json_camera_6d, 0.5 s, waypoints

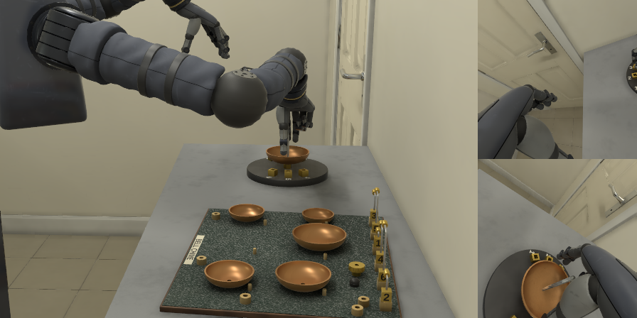R 112 -36 1573, 0 96 29, 22 -28 93, 96, tips 15 -12 123, 24 107 124, 6 105 125, -10 41 61, -22 40 56. L -86 -260 1723, 0 96 28, -88 13 -45, 96, tips 15 12 123, 21 -106 124, 4 -106 125, -13 -107 122, -28 -104 102. Base. Camera 491, 0 -96 -29
{"right": {"position": [0.112, -0.036, 1.573], "rotation": [-0.975, -0.065, 0.213, 0.223, -0.280, 0.934], "gripper": 0.096, "thumb": [0.015, -0.012, 0.123], "index": [0.024, 0.107, 0.124], "middle": [0.006, 0.105, 0.125], "ring": [-0.010, 0.041, 0.061], "little": [-0.022, 0.040, 0.056]}, "left": {"position": [-0.086, -0.260, 1.723], "rotation": [0.469, 0.253, -0.846, -0.883, 0.131, -0.450], "gripper": 0.096, "thumb": [0.015, 0.012, 0.123], "index": [0.021, -0.106, 0.124], "middle": [0.004, -0.106, 0.125], "ring": [-0.013, -0.107, 0.122], "little": [-0.028, -0.104, 0.102]}, "base": [0.000, 0.000, 0.000]}

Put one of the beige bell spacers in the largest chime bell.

{"right": {"position": [0.112, -0.075, 1.561], "rotation": [-0.975, -0.065, 0.213, 0.223, -0.280, 0.934], "gripper": 0.070, "thumb": [0.015, 0.005, 0.124], "index": [0.024, 0.086, 0.126], "middle": [0.006, 0.088, 0.125], "ring": [-0.010, 0.040, 0.066], "little": [-0.021, 0.039, 0.060]}, "left": {"position": [-0.086, -0.260, 1.723], "rotation": [0.469, 0.253, -0.846, -0.883, 0.131, -0.450], "gripper": 0.096, "thumb": [0.015, 0.012, 0.123], "index": [0.021, -0.106, 0.124], "middle": [0.004, -0.106, 0.125], "ring": [-0.013, -0.107, 0.122], "little": [-0.028, -0.104, 0.102]}, "base": [0.000, 0.000, 0.001]}
